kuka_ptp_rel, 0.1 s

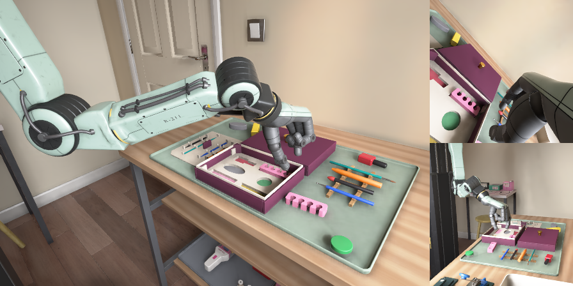R joints 34 11 95 30 -69 -56, 616 -235 106, 22 -14 -97, 94 29 17, 23, tips 19 27 149, 19 86 150, 8 52 89, -14 49 79. Torso joints 725. Camera 206 -623 422, 42 79 -45, 86 -50 -7

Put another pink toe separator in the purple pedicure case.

PTP_REL {A1 0.97, A2 1.49, A3 -1.90, A4 -0.92, A5 -1.27, A6 -2.10}
